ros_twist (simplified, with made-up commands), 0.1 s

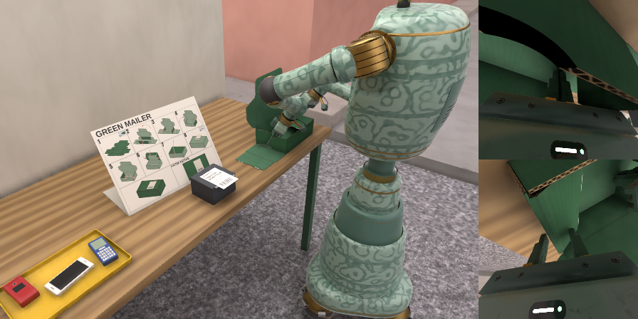R 452 -109 72, 51 34 -79, -4 93 38, 41. L 452 93 18, 44 20 -87, -37 93 3, 2. Base. Camera -296 1218 764, 54 -66 -53, -78 -63 -2

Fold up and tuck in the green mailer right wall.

right_twist: {linear: {x: 0.000, y: -0.001, z: -0.062}, angular: {x: -1.01, y: 0.02, z: -0.03}}
right_gripper: {position: 0.036}
left_twist: {linear: {x: 0.000, y: 0.000, z: 0.000}, angular: {x: 0.00, y: 0.00, z: 0.00}}
left_gripper: {position: 0.000}
cmd_vel: {linear: {x: 0.000, y: 0.000}, angular: {z: 0.00}}
